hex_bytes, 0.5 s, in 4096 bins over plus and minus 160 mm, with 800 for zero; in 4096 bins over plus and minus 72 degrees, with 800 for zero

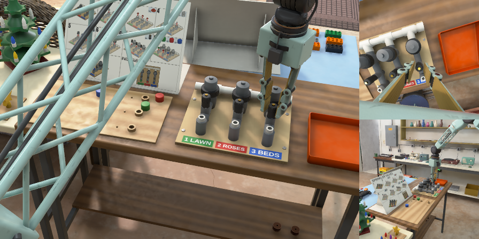R 283 759 996, 0 100 0, 79 0 -61, 35. Base. Camera 1662, 2 63 77, 100 -3 0

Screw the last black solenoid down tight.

80080080080680032ECDA800800800
